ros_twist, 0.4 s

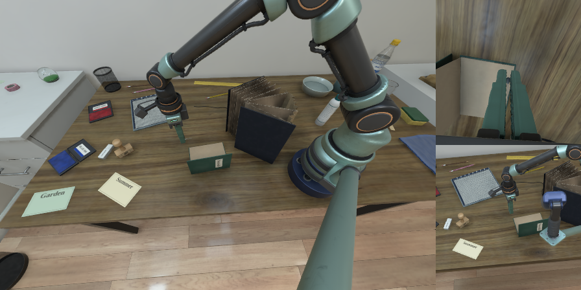R 376 310 85, -2 -2 -100, 93 -38 -1, 5. Camera 37 414 497, 46 -37 -81, -62 -78 0

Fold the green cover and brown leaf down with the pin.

twist: {linear: {x: 0.037, y: -0.173, z: -0.057}, angular: {x: 0.05, y: -0.08, z: 0.07}}
gripper: {position: 0.005}
